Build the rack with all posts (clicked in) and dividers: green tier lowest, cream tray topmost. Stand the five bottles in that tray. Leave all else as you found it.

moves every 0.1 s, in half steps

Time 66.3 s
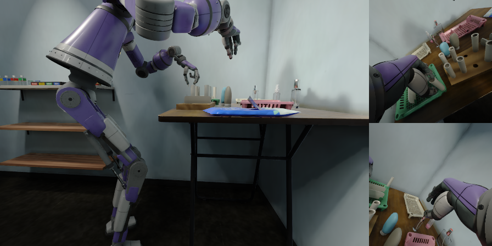C510 R556450454534582547548442566024t515527625i523566625m506567626r490540566e481449365 L511478517502600497401502515025t515473624i523433626m506433625r490460563e426452562

L498520501m500499500r500500503
L495528504i501499500
L493536505
L493536505m500496502
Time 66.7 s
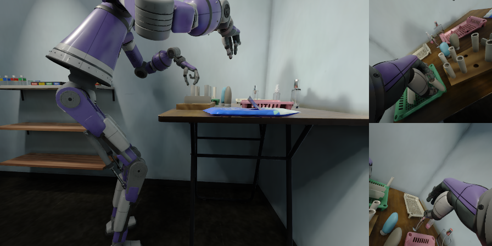C510 R556450454534582547548442566024t515527625i523566625m506567626r490540566e481449365 L511479517505600497401505515023t515473624i523435624m506435624r490460566e424452561

Li501497501
Li501496502m500495503
L493530503m500494503
L496520502
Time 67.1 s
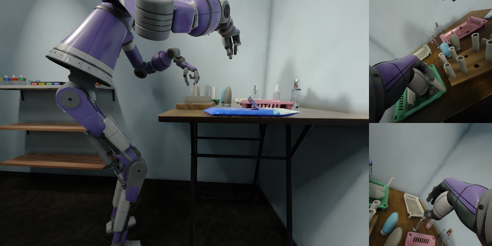C510 R556450454534582547548442566024t515527625i523566625m506567626r490540566e481449365 L511479517505600496401506515024t515473624i524434625m506435624r490460566e424452562

L498508501i500496502m500494503
L500498500m500495503
L502488499
L502480499
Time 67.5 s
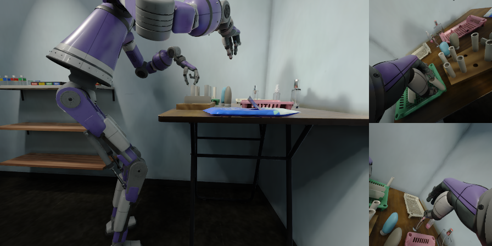C510 R556450454534582547548442566024t515527625i523566625m506567626r490540566e481449365 L511478517502600497401502515028t515473624i524430626m507430627r490460566e426452562

L502476499i500502499m500501500
Lm500503498
Li500502499m500503498
L500500500m500502499
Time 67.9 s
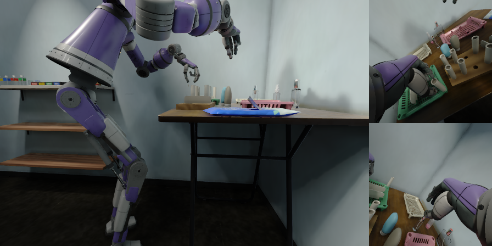C510 R556450454534582547548442566024t515527625i523566625m506567626r490540566e481449365 L511475517502600497401502515026t515473624i524433625m507432625r490460566e427451562

hold
L498498496t500503500i500497500m500498500
L499494481500502500500t500505500i500495500m500495500
L499490461500506500500
L501494430502510499500
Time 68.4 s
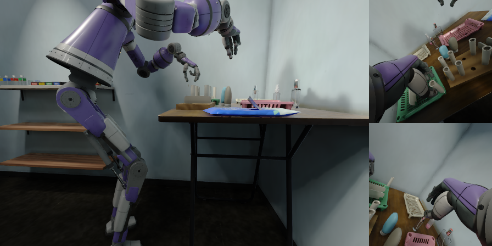C510 R556450454534582547548442566024t515527625i523566625m506567626r490540566e481449365 L511473513502600497401502516034t515477624i524428625m507428625r490460566e430451561

L502502406503512501500
L502506389503516501500
L500506385503516501500e559518443
L499506383500516500500
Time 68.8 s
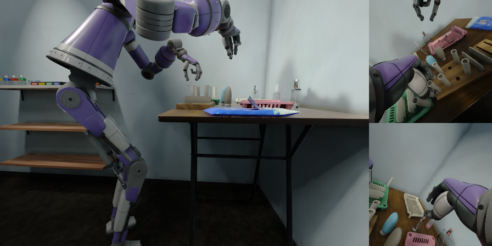C510 R556450454534582547548442566024t515527625i523566625m506567626r490540566e481449365 L511474492501600499404501526036t515478624i524428625m507427625r490460566e441456550

L501506387500516500500
L501506387500516500500
L500508396502514499500
L499516425502512499500
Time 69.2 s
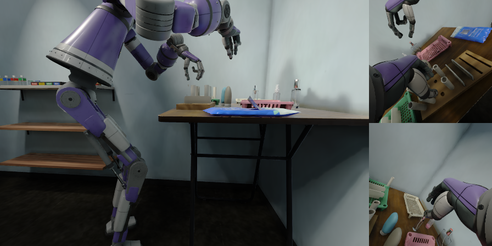C510 R556450454534582547548442566024t515527625i523566625m506567626r490540566e481449365 L511475469501600500407501537036t515478624i524428625m507427625r490460566e451459535

L499524457
L499522483
L500512494
L500506500
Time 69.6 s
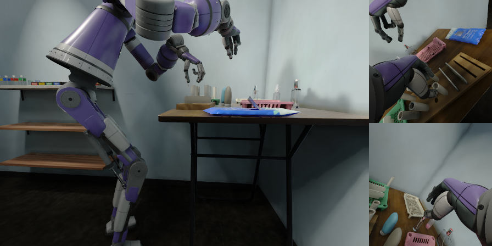C510 R556450454534582547548442566024t515527625i523566625m506567626r490540566e481449365 L511479463501600500408501539036t515478624i524428625m507427625r490460566e452460531

L500504500
hold
hold
hold
L501518502499502503500t500494500i500505500m500505500
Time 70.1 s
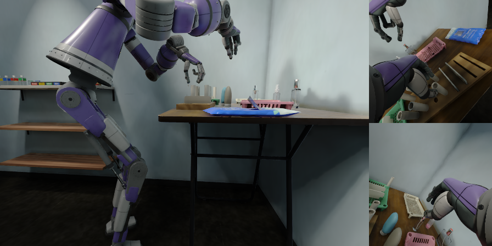C510 R556450454534582547548442566024t515527625i523566625m506567626r490540566e481449365 L511480463501600500408501539036t515478624i524428625m507427625r490460566e452460531

L499536503
L498542501t500494500i500505500m500505500
L500534500t500495500i500505500m500506500
L500520500t500496500i500505500m500506500
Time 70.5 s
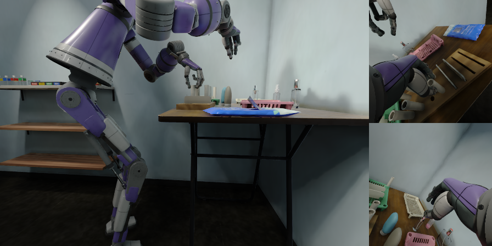C510 R556450454534582547548442566024t515527625i523566625m506567626r490540566e481449365 L511487463499600500408500540023t515472624i524434625m507434626r490460566e449462532

Lt500496500i500505500m500506500
Lt500496500i500505500m500506500
Lt500501500i500505500m500500499
Lt500495498i500502499m500503498
